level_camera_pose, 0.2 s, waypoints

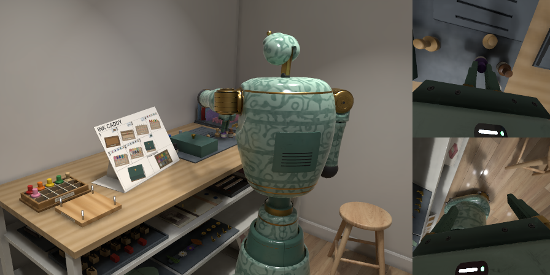R 517 883 1851, 0 100 0, 99 0 11, 110. L 119 664 2089, -16 98 13, 63 0 77, 17. Base. Camera 1573, 1 32 95, 100 -2 0
R629721713500600500599500511110 L530666772484598513563500577017 B500500500

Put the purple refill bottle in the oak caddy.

L516654766484598513563500577000
